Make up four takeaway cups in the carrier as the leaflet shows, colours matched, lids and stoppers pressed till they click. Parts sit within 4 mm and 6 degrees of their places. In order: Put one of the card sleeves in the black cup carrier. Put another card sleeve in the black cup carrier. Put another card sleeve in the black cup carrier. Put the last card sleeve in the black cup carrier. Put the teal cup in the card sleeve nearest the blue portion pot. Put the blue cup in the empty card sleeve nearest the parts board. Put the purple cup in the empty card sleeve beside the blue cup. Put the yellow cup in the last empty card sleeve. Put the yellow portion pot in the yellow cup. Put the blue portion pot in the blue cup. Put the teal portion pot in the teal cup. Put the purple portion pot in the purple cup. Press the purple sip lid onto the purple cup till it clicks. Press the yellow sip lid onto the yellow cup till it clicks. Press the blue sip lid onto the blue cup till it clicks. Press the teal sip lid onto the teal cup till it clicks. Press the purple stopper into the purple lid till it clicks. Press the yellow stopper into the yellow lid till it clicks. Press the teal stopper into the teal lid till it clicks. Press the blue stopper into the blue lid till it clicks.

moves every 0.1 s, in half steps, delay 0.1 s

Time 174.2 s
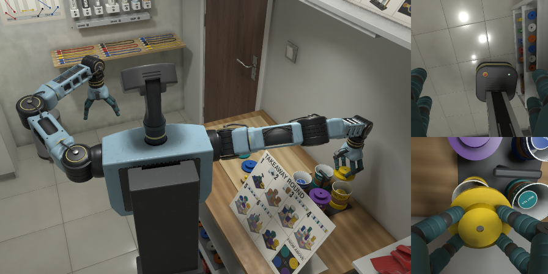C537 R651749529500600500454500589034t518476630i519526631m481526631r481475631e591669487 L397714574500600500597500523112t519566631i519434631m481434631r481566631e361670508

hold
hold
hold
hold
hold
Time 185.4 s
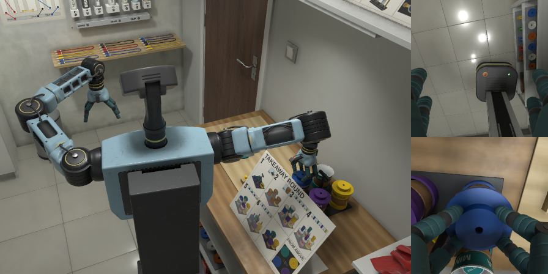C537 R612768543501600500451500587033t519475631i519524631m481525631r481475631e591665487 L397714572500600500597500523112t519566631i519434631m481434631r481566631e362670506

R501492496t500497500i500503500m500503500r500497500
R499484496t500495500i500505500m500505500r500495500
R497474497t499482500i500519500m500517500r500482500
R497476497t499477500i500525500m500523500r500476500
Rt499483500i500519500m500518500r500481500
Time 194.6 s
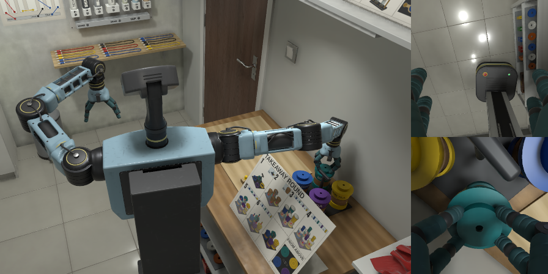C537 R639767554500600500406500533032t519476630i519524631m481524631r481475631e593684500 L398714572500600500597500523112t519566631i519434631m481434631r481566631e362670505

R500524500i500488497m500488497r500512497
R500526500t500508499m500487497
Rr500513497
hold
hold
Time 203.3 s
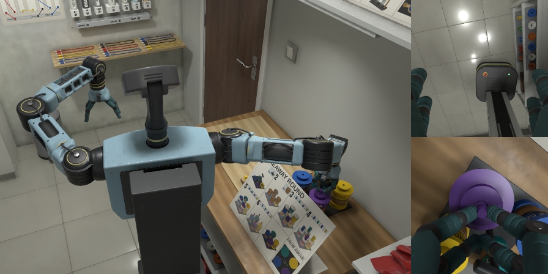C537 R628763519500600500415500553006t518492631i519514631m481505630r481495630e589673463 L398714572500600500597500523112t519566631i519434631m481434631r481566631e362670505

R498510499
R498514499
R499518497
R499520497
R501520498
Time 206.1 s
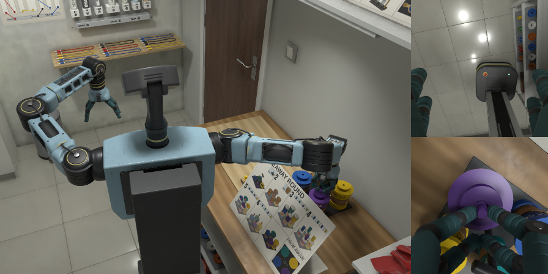C537 R627763519500600500415500553008t518491632i519515632m481507630r481494630e589673462 L398714572500600500597500523112t519566631i519434631m481434631r481566631e362670505

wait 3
Rt500505499i500493498m500497499r500503499
Rt500502499i500498499m500499499r500501499
Rt500499500i500501500m500501500r500499500
Rt500497500i500503500m500503500r500497500
Rt500495500i500505500m500505500r500495500
Rt500483499i500515499m500516500r500484500
Rt500486499i500510499
Rt500491499i500504499m500512500r500488500
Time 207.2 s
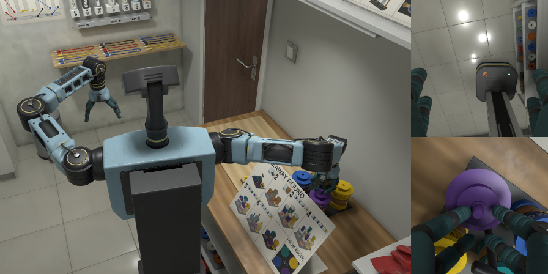C537 R627763519500600500415500553034t518476631i519527631m481519631r481481631e589673462 L398714572500600500597500523112t519566631i519434631m481434631r481566631e362670505

Rt500498500
Ri500498500
hold
Rm500501501r500499501
R499496497
R499486497
R499476497
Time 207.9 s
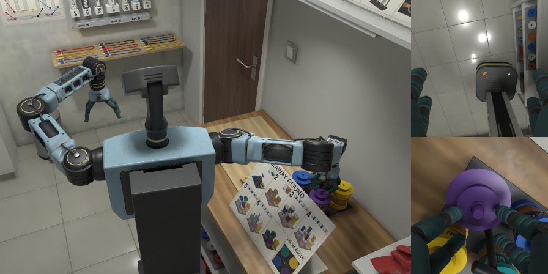C537 R627763519500600500415500553035t518474631i519525631m481525631r481475631e589673462 L398714572500600500597500523112t519566631i519434631m481434631r481566631e362670505

R499478497
hold
hold
hold
hold
Re501478515
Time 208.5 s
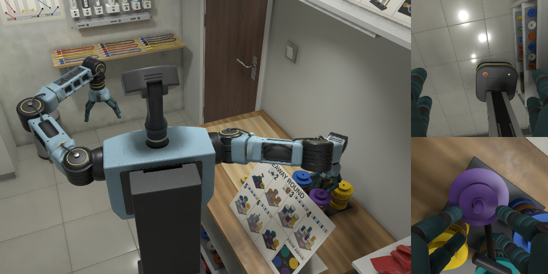C537 R627760519500600500415500553035t518474631i519525631m481526631r481475631e588672461 L398714572500600500597500523112t519566631i519434631m481434631r481566631e362670505

Re500456530
Re499440544
Re497438552
Re495442556
Re493446557
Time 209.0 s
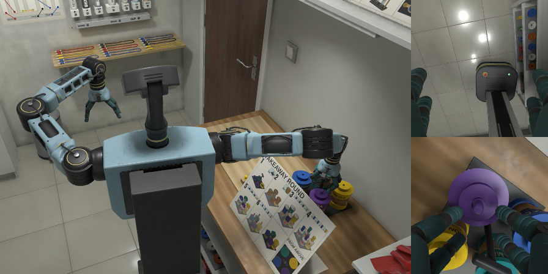C537 R627760519500600500415500553035t518474631i519525631m481526631r481475631e588663467 L398714572500600500597500523112t519566631i519434631m481434631r481566631e362670505

Re492452559
R497500497e490458560
Re490466554
hold
R499498497500500500500
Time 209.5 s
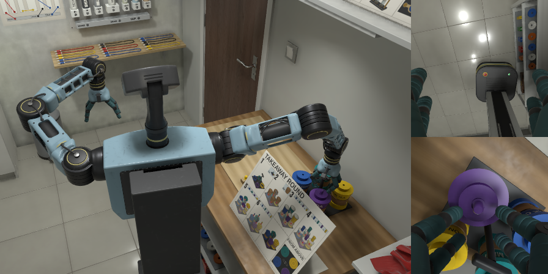C537 R627760519500600500415500553035t518474631i519525631m481526631r481475631e586652481 L398714572500600500597500523112t519566631i519434631m481434631r481566631e362670505

hold
hold
hold
hold
R497472501
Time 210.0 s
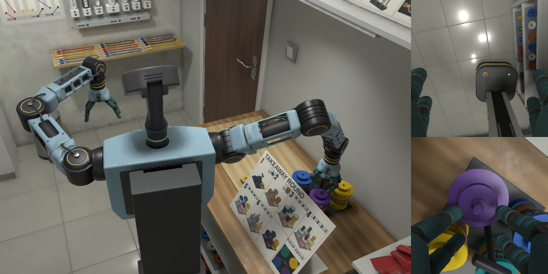C537 R627760519500600500415500553035t518474631i519525631m481526631r481475631e586652481 L398714572500600500597500523112t519566631i519434631m481434631r481566631e362670505

R493448508
R476430532500496500500
R456432559500490500500
R437448584500484500500
R424468596499480502500
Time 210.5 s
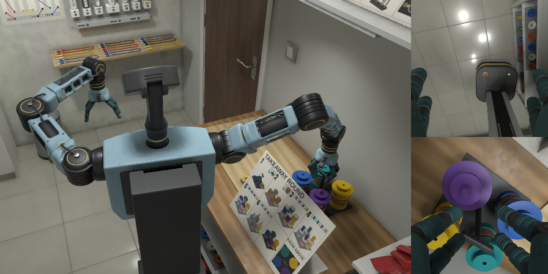C537 R621748528501600500413501549035t518474631i519525631m481526631r481475631e582645482 L398714572500600500597500523112t519566631i519434631m481434631r481566631e362670505

R413484599499478502500
R406488594501474503500
R398488585502472501500
R390488578502470501500e495498532
R383488569502470501500
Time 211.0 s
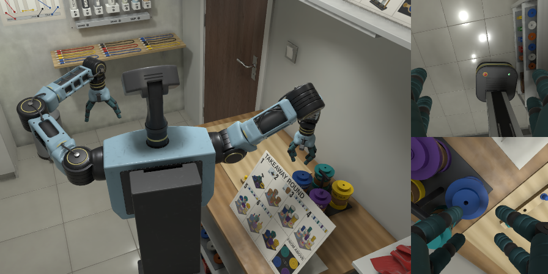C537 R604745547501600499406501534035t518474631i519525631m481526631r481475631e580643490 L398714572500600500597500523112t519566631i519434631m481434631r481566631e362670505

R379488562501470503500
R376490552501472503500
R371492542501472503500
R368496532502474501500
R367500523502476501500
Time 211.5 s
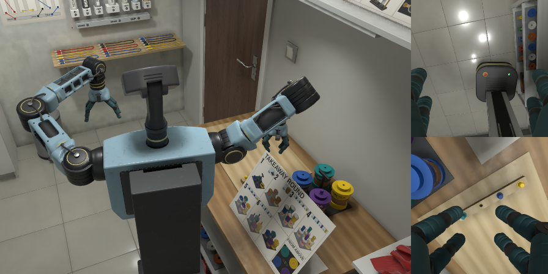C537 R575743560501600499401501511035t518474631i519525631m481526631r481475631e577642499 L398714572500600500597500523112t519566631i519434631m481434631r481566631e362670505

R372520515501480503500
R385544508501484503500
R418580503501490503500
R455608501
R482624498
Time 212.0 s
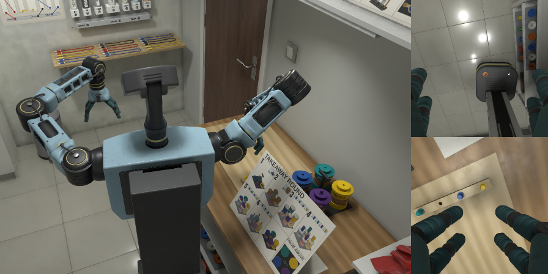C537 R553755563502600499400502500035t518474631i519525631m481526631r481475631e574645514 L398714572500600500597500523112t519566631i519434631m481434631r481566631e362670505

R495624496
R499604496503500503500
R502580494
R501546496
hold
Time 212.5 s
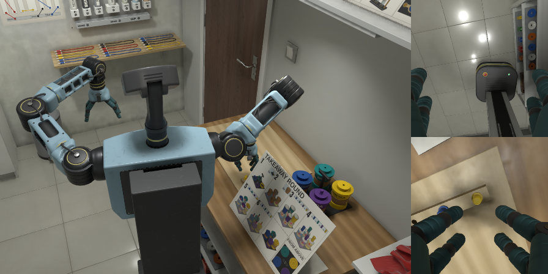C537 R553775562500600499400500499035t518474631i519525631m481526631r481475631e574656525 L398714572500600500597500523112t519566631i519434631m481434631r481566631e362670505

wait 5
R501498498
hold
hold
hold
R502520501t500506500i500495500m500494500r500506500
R506540502
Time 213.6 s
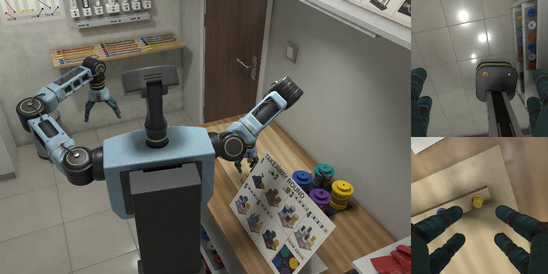C537 R553777562500600500400500499034t518475631i519525631m481525631r481475631e574658526 L398714572500600500597500523112t519566631i519434631m481434631r481566631e362670505

R506550502t500506500m500494500r500506500
R502540501t500506500i500495501m500494500r500506500
R499524497t500506500i500496501m500494500r500506500
Rt500506500i500495500m500494500r500506500
Rt500506500i500494500m500494500r500506500
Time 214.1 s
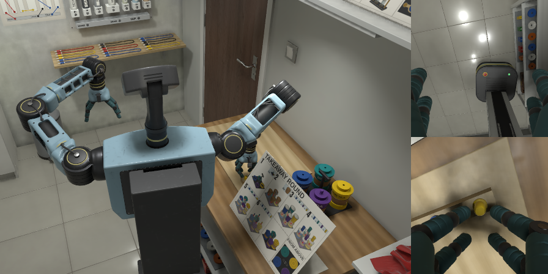C537 R554785563500600500400500499019t518484631i519519632m481517631r481483631e574663530 L398714572500600500597500523112t519566631i519434631m481434631r481566631e362670505

Rt500506500i500494500m500494500r500506500
Rt500506500i500494500m500494500r500506500
Rt500500499i500499499m500494499r500506499
Rm500494500r500506500
R499494497t501506498i500492497m500496498r500504498
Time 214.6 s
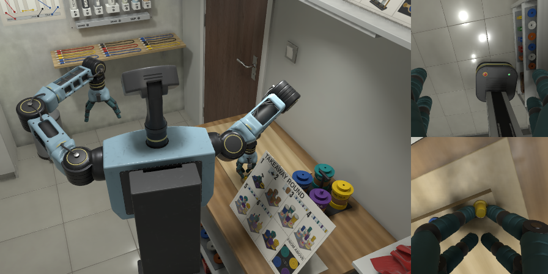C537 R554785563500600500400500499010t518488632i519515632m481508631r481492631e574664530 L398714572500600500597500523112t519566631i519434631m481434631r481566631e362670505

R501472498t500510497i500487496m500492496r500508496
R501446498i500487496m500492495r500508495
R499412497i500487495
R497388497t500508497
R499372497
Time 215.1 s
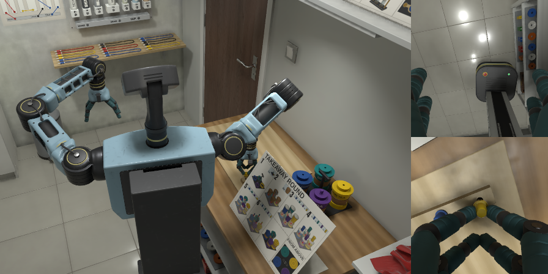C537 R554778563500600501400500499008t518490631i519514632m481506630r481494630e575658526 L398714572500600500597500523112t519566631i519434631m481434631r481566631e362670505

R501368496
R513370494
R529378489498504499500
R563406478498510499500
R592440467498516499500
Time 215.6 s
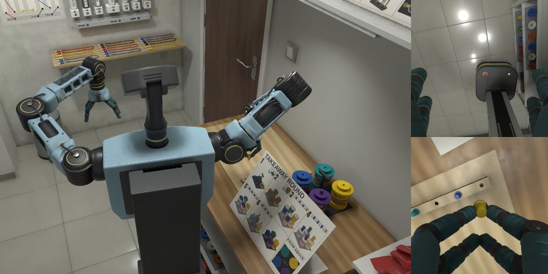C537 R557748562500600501400500501008t518490631i519514632m481506630r481494630e576642505 L398714572500600500597500523112t519566631i519434631m481434631r481566631e362670505

R616472460498520499500
R626490459498522499500
R631500459498524499500
R631502459498526499500
R630502456499528497500
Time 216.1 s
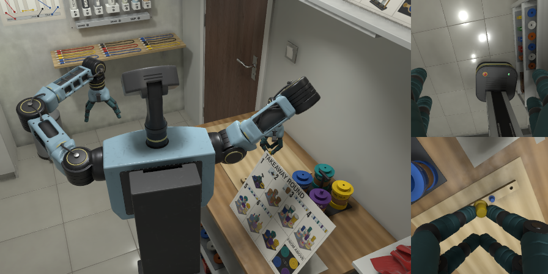C537 R581743555499600501401499516008t518490631i519514632m481506630r481494630e579642493 L398714572500600500597500523112t519566631i519434631m481434631r481566631e362670505

R630502456499530497500
R630502454499532497500
R632502457499532497500
R632502457499530497500
R632502457499530497500
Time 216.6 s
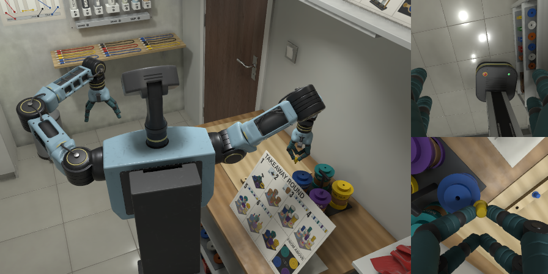C537 R606744547499600500406499535008t518490631i519514632m481506630r481494630e581645489 L398714572500600500597500523112t519566631i519434631m481434631r481566631e362670505

R630502456499530497500
R630502456499528496500
R630502456499526496500
R628506456499524496500
R618526459501520498500
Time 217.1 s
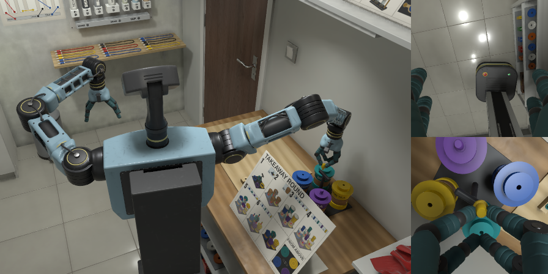C537 R637745537499600500417499555008t518490631i519514632m481506630r481494630e588657491 L398714572500600500597500523112t519566631i519434631m481434631r481566631e362670505

R604546464501516498500
R572558474499512496500
R546554484
R520536490
hold
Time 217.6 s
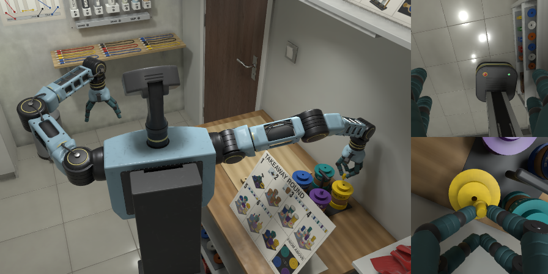C537 R654754532499600500423499563008t518490631i519514632m481506630r481494630e592671496 L398714572500600500597500523112t519566631i519434631m481434631r481566631e362670505

hold
hold
R501498498
hold
hold
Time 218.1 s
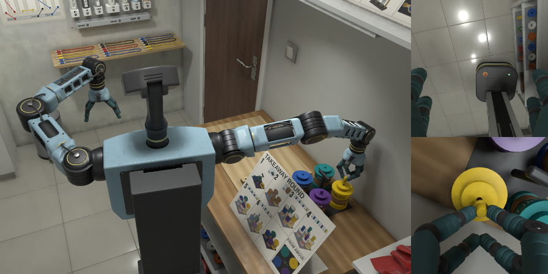C537 R655756531500600500423500563008t518490631i519514632m481506630r481494630e592673497 L398714572500600500597500523112t519566631i519434631m481434631r481566631e362670505

R499512497
R499526496
R501534496
R501532496
R499520497
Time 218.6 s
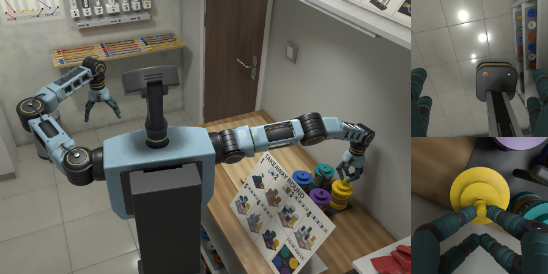C537 R655760531500600500423500564008t518490631i519514632m481506630r481494630e592676498 L398714572500600500597500523112t519566631i519434631m481434631r481566631e362670505

hold
hold
hold
R499500497
Rt500510496i501483493m500489495r500511495
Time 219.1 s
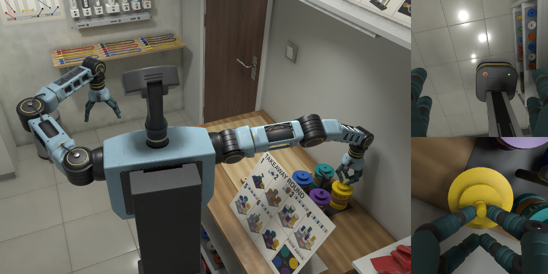C537 R655762531501600500423501563008t518490631i519514632m481506630r481494630e593677499 L398714572500600500597500523112t519566631i519434631m481434631r481566631e362670505

Rt500518491i501472485m500479487r500521487
R499500497t500525485i501462475m500469477r500531477
Rt500525485m500469477r500531477
R499502497
R499506497i501462475
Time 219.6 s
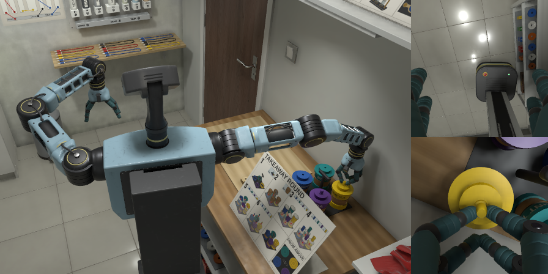C537 R656763531500600500423501563006t518491631i519513631m481505629r481495629e593678499 L398714572500600500597500523112t519566631i519434631m481434631r481566631e362670505

R499510497i501462475
R499514497
R499518497
R499520497
R500520500
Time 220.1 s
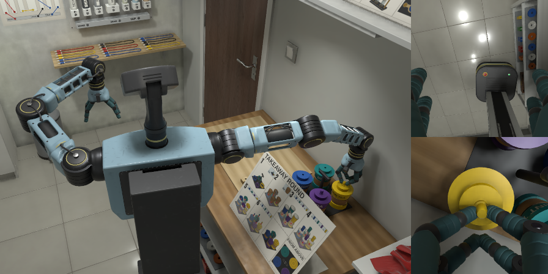C537 R655763531501600500423501564005t518492630i519513631m481505629r481495629e593679500 L397714572500600500597500523112t519566631i519434631m481434631r481566631e362670505

R500512500
R500504500
hold
R501504498
hold
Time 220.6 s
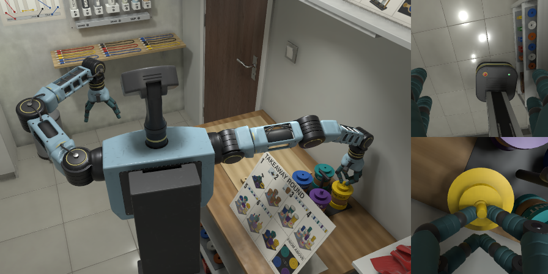C537 R655763531500600500423501564005t518492630i519513631m481505629r481495629e593679500 L398714572500600500597500523112t519566631i519434631m481434631r481566631e362670505

R499504497
hold
Rt500522488i500465479m500472481r500528481
R501502498t500517491i500472485m500479487r500521487
R499500497t500514494i500477489m500483491r500517491
R499496497t500512495i500480491m500487493r500513493
R499492497t500510496i500483493m500489495r500511495
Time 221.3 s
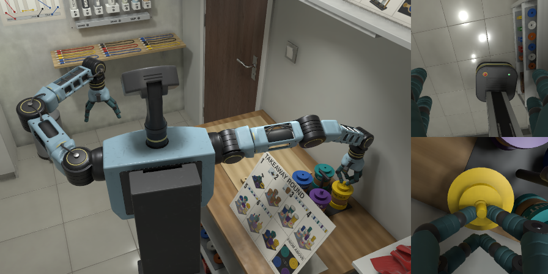C537 R655763531500600500423500564007t518491631i519513631m481505630r481495630e593678499 L398714572500600500597500523112t519566631i519434631m481434631r481566631e362670505

Rt500510496i500486494m500491496r500509496
Rt500509497i500487495m500493497r500508497
Rt500508497i500488496m500493497r500507497
Ri500489496m500494497r500506497
hold
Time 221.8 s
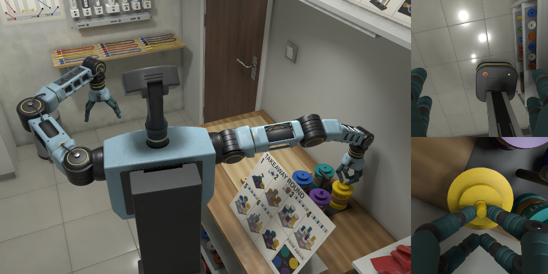C537 R656762531501600500423501563008t518490631i519514632m481506630r481494630e593677499 L398714572500600500597500523112t519566631i519434631m481434631r481566631e362670505

Rt500507497m500495498r500505498
Ri500489496
hold
R497498497m500495498
Ri500490497r500505498
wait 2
R497498497
R495498496
R495500496
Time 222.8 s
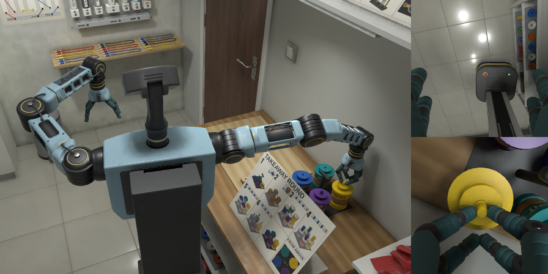C537 R655762531501600500423501563008t518490631i519515632m481506630r481494630e593677499 L398714572500600500597500523112t519566631i519434631m481434631r481566631e362670505

hold
R499500497
hold
R499500497
hold
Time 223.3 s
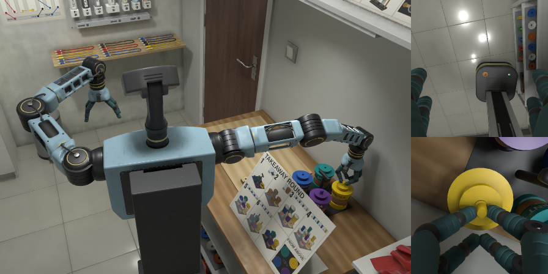C537 R655763531500600500423501563008t518491631i519515632m481506630r481494630e593677499 L398714572500600500597500523112t519566631i519434631m481434631r481566631e362670505

hold
Rt500505498i500492497m500497498r500503498
Rt500502499i500497499m500499499r500501499
Rt500499500i500501500m500501500r500499500
Rt500497500i500503500m500503500r500497500
Rt500495500i500505500m500505500r500495500
Rt500484500i500514499m500516501r500484501
Rt500487500i500509499m500515501r500485501
Ri500505499r500488501
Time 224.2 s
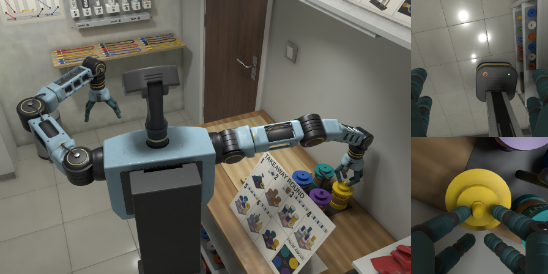C537 R655763531500600500423501563032t518477632i519525632m481519631r481481631e593677499 L398714572500600500597500523112t519566631i519434631m481434631r481566631e362670505

Rt500498499m500506500r500494500
hold
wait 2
R499494497
R496472499
R490448503
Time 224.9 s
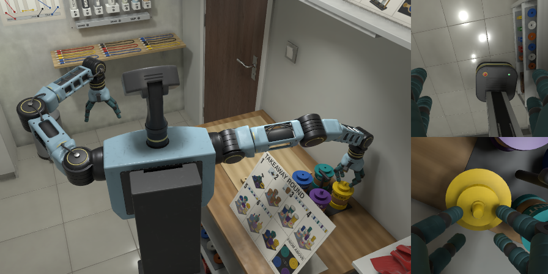C537 R655763531501600500423501563035t518475631i519526631m481525631r481475631e593677499 L398714572500600500597500523112t519566631i519434631m481434631r481566631e362670505

R469428521502494501500e495446477
R443426542501490503500e490438475
R419448563501482503500
R403478576499476502500
R395500582500472500500
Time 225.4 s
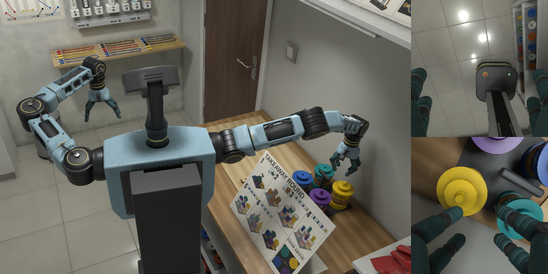C537 R648751537500600500420500560035t518475631i519526631m481525631r481475631e591665495 L398714572500600500597500523112t519566631i519434631m481434631r481566631e362670505

R392510585500470500500
R393516583502468501500
R395524582501468503500
R399542577501470503500
R407558573501472503500
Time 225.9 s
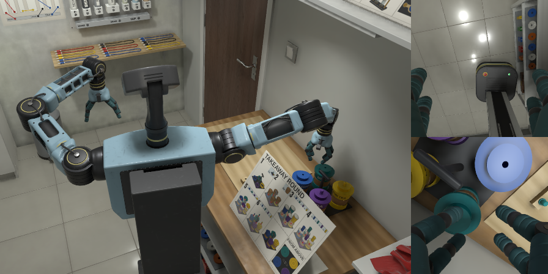C537 R625753556501600499408501540035t518475631i519526631m481525631r481475631e589662498 L398714572500600500597500523112t519566631i519434631m481434631r481566631e362670505

R410572570502474501500
R412576569502476501500
R413576567502478501500
R419570563502482501500
R431558552502486501500
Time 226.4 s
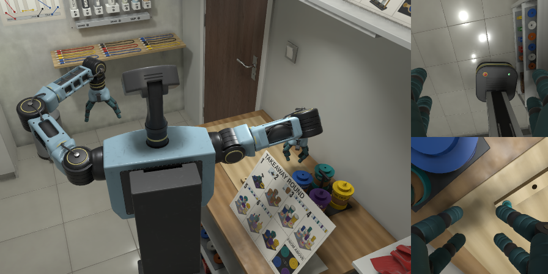C537 R606768571500600499402500522035t518475631i519526631m481525631r481475631e591676506 L398714572500600500597500523112t519566631i519434631m481434631r481566631e362670505

R448544539503490499500
R469526523i500499500
R484510509
hold
hold
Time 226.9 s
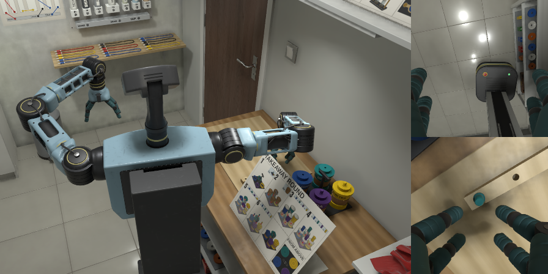C537 R596777580500600500401500515034t518475631i519525631m481525631r481475631e590693509 L398714572500600500597500523112t519566631i519434631m481434631r481566631e362670505

hold
R501520496t500504501i500495500m500495500r500505500
R502542494
R500550494t500504500i500495500m500495500r500505500
R499540496t500506500i500495500m500495500r500505500
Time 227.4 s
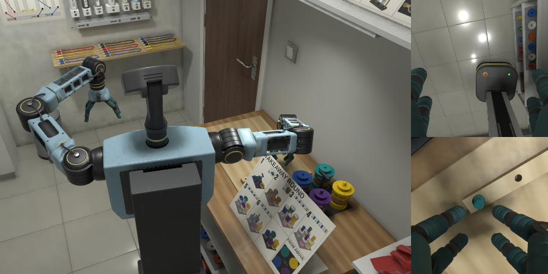C537 R596781580500600500401500515027t518478631i519521631m481521631r481479631e589695509 L398714572500600500597500523112t519566631i519434631m481434631r481566631e362670505

R499522496t500506500i500495500m500495500r500505500
Rt500505500i500495500m500495500r500505500
Rt500506500i500495500m500495500r500505500
Rt500506500i500495500m500495500r500505500
Rt500505500i500495500m500495500r500505500
